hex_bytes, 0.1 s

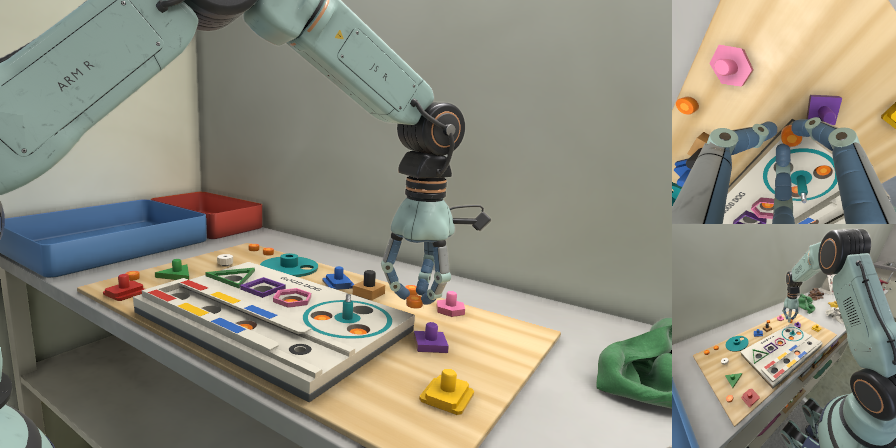R 137 278 709, 0 100 1, -49 1 -87, 22, tips 0 -18 146, 18 9 146, -18 9 146. Base. Camera 1130, 1 24 97, 100 -3 0

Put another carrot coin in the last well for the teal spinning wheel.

7228698038017FF86ADE9800800800800800800800800800800800800
